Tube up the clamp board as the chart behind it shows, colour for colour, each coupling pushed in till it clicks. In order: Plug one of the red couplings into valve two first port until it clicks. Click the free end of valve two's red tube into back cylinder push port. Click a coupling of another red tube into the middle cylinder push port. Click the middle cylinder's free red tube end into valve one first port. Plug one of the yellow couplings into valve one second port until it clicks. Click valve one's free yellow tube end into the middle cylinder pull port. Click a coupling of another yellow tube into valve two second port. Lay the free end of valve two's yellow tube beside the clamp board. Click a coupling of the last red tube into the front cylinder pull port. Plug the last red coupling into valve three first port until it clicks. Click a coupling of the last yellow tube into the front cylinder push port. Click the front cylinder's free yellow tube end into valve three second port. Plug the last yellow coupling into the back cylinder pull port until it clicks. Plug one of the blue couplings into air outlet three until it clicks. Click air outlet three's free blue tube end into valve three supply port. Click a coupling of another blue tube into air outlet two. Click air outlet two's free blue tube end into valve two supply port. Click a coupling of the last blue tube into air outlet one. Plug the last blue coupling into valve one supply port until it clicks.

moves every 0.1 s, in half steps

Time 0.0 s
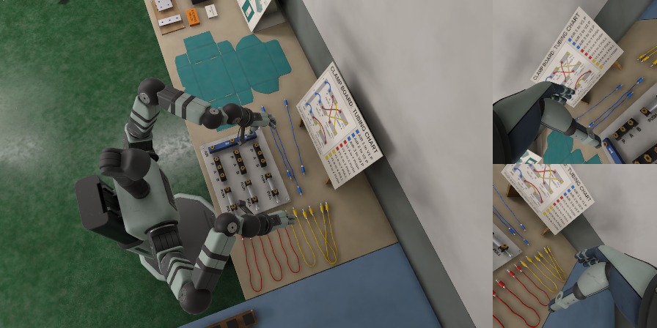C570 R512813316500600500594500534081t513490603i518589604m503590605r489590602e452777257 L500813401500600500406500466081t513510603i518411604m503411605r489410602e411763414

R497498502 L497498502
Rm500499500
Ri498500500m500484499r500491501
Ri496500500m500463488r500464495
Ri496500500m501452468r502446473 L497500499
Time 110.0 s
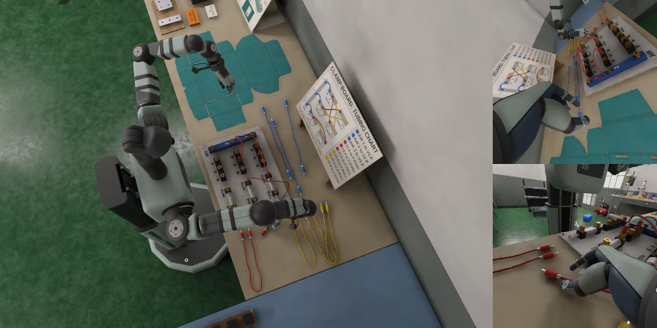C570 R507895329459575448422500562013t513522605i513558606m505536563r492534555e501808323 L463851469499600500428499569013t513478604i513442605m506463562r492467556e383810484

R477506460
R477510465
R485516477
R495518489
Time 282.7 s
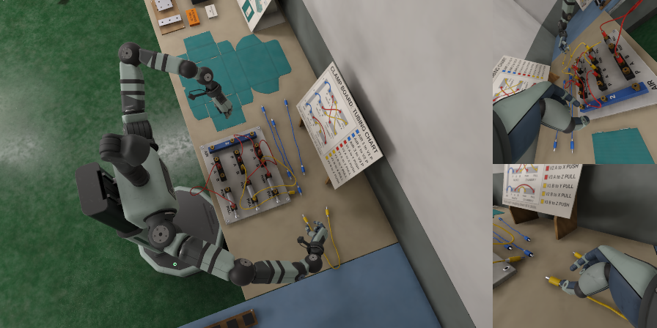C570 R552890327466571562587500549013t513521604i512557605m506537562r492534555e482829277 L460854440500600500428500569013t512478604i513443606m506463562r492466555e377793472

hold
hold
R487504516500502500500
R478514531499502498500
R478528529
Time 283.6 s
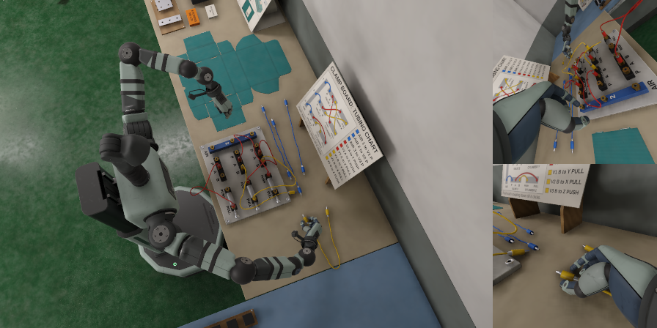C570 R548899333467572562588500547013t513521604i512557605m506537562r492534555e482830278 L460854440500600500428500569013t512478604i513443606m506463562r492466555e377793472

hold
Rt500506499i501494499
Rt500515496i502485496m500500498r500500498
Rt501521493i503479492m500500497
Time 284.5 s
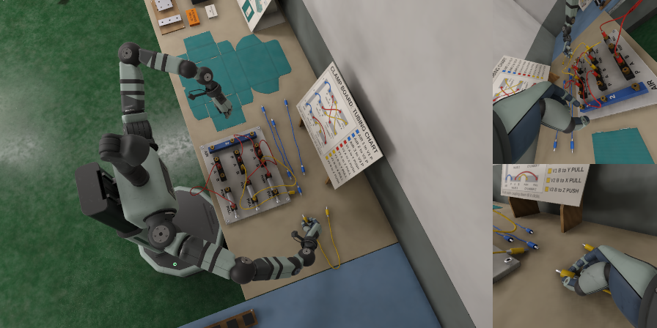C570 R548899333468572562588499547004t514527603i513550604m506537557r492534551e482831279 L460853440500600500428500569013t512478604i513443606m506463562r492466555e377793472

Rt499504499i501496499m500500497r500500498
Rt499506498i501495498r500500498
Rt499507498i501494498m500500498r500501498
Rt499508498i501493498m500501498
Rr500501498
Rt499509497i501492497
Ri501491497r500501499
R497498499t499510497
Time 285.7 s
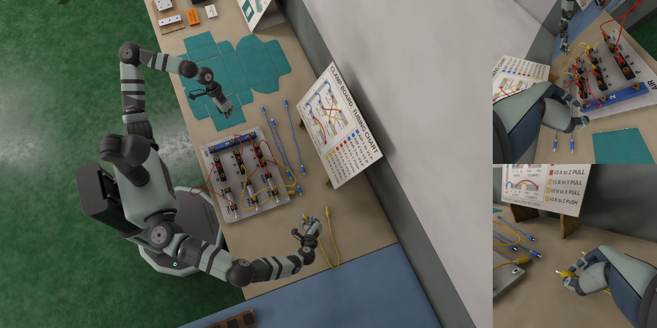C570 R547891333467572561589502545004t513528603i513550604m506538553r492536547e481822276 L461854440500600500428500569013t512478604i513443606m506463562r492466555e377793472

R456398488487520516500i500497499r500500501e453398454
R444394487482528524500m500499502e442400454
R432398484476534530500t501504499
R426416482472540535500t501505499i501496499
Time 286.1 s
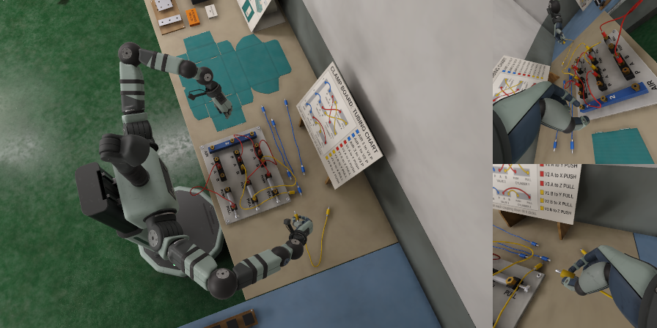C570 R536870330468574559594521525004t513527604i513550604m506537555r492536548e469799267 L460853440500600500428500569013t512478604i513443606m506463562r492466555e377793472

R426440482471544536500t501507498i501494498m500500499
R428466480471546536500t501508498i501493498r500500499
R429482479469546537500t501508497i501491497
R432490480469544537500t501509497i501490497m500501499
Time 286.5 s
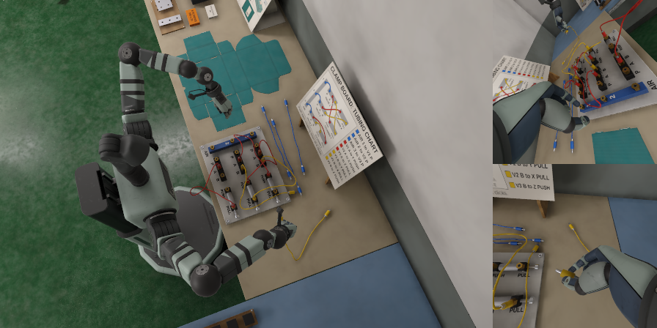C570 R518861325467578554585550481003t513528604i513550604m506537554r492536547e458784268 L460853440500600500428500569013t512478604i513443606m506463562r492466555e377793472

R435496485471544536500
R437498488472546537500t501510497i502490497
R439498490472544537500r500501500
R439500494471544536500
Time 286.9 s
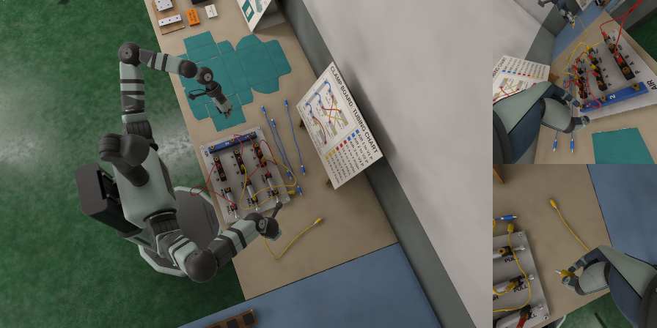C570 R505860323463579549556562444003t513528604i514550605m506538553r492536547e456775277 L460854440500600500428500569013t512478604i513443606m506463562r492466555e377793472

R440500503471544536500t501509498i501491497
R443500511472544535500t501507498i500493498
R447500525474544536500t501503499i500497499
R449500536472546537500m500499501r500499501
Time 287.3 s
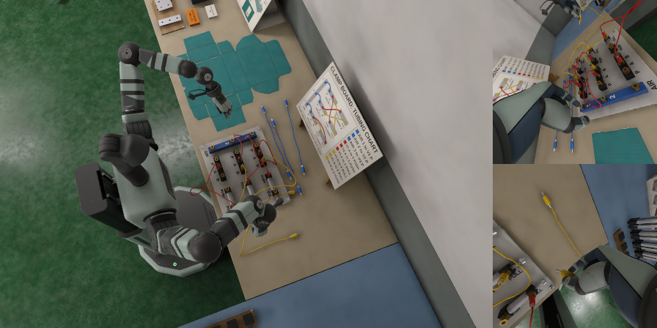C570 R492860327458578547515557419004t513528604i513550605m506538553r492537547e459772290 L460853440500600500428500569013t512478604i513443606m506463562r492466555e377793472

R453500545471544536500
R456500553472544535500t501504499i500496499m500499502
R457500559474544536500
R453500564474544536500
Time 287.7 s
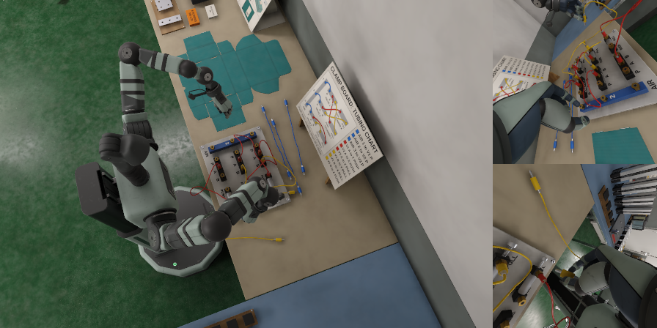C570 R484860337454576546478540411003t513528604i513551605m506537555r492536548e465775306 L460854440500600500428500569013t512478604i513443606m506463562r492466555e377793472

R445502577474544536500
R440506584474544534500
R440518587476538530500t501505499i501494498r500500501
R443532580482530524500t501507499i501493498m499501499
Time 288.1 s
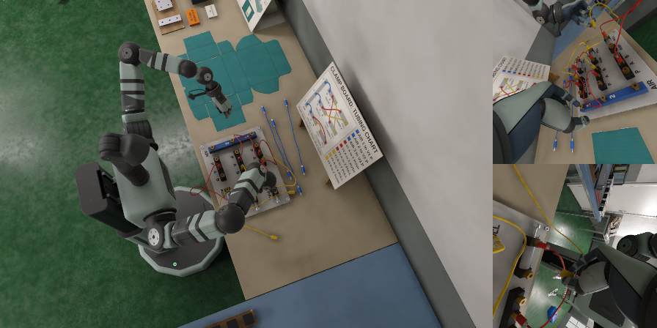C570 R470863358449572546441510420003t513528604i513550605m506537555r492536548e475787314 L460854440500600500428500569013t512478604i513443606m506463562r492466555e377793472

R456550560488524518500t501508498i501492497r500500499
R472560537492518513500t501510497i501491497m500501498
R486554519t502511496i502490496
R494542506499504503500t501507498i501494498r500501499
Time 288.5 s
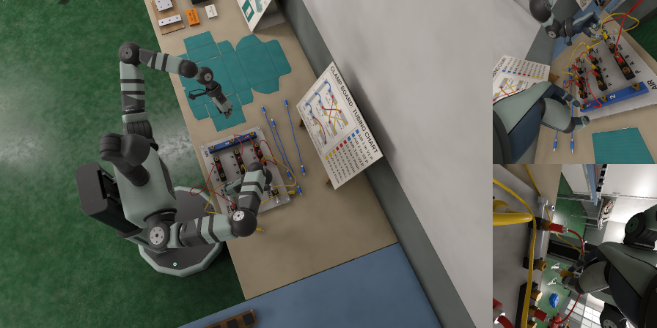C570 R465875366448571548433500426003t514529604i513550605m506538553r492536547e484804314 L460854440500600500428500569013t512478604i513443606m506463562r492466555e377793472

R497522499t501503499i501496499
R498508497502500499500i500496499m500499501r500500501
R498500497m500499502
Rt501505499r500499502
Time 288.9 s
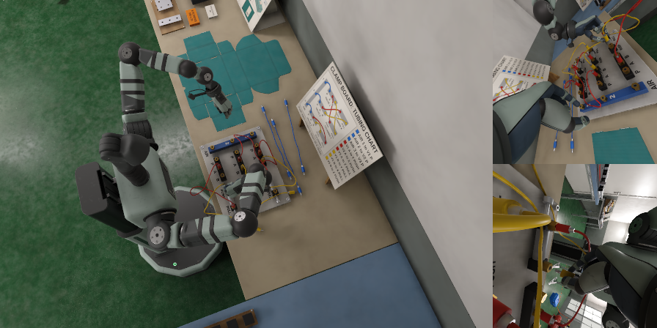C570 R465877366448571548432501426004t514528604i513550605m506537554r492536548e485807314 L460854440500600500428500569013t512478604i513443606m506463562r492466555e377793472

hold
hold
hold
hold
hold
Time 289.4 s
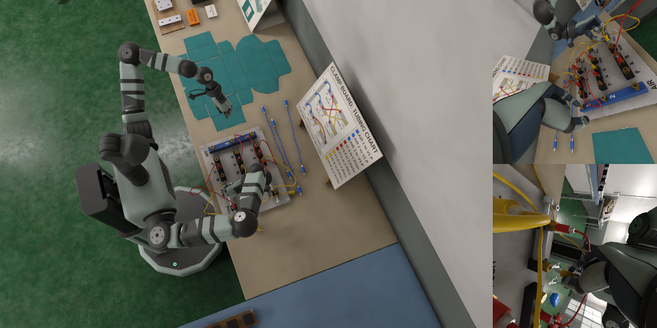C570 R465877366448571548432501426003t514528604i513550605m506537555r492535549e485807314 L460854440500600500428500569013t512478604i513443606m506463562r492466555e377793472

R501504497503500508500
R502510496505500516500
R502514496504500514500
R499512496503500508500
